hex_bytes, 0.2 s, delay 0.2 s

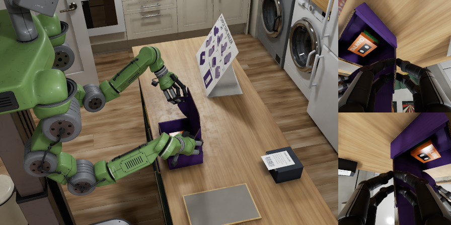R 47 1086 1049, 45 63 64, -81 -1 59, 0, tips 18 -7 144, 18 5 144, -18 6 144, -18 -6 144. L -3 1068 1308, 51 83 -22, 46 -4 89, 0, tips 18 7 144, 18 -5 143, -18 -6 143, -18 6 143. Base. Camera 2112, -4 66 75, 100 5 0

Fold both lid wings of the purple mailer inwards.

82D86880095675B8F6FFF80080080080080080080080080080080080083279F7FD6FD77A67FFFF800800800800800800800800800800800800800800800
